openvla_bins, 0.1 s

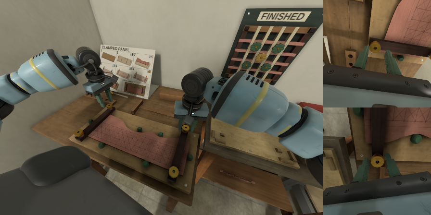R 101 84 448, -1 76 65, -99 -8 7, 38. L -275 -27 539, -1 76 65, -41 60 -69, 38. Base. Head 29 41. Camera 1230, 0 -75 -66

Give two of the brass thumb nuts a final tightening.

128 128 129 128 128 128 89 129 131 132 127 122 123 89 128 128 128 128 128
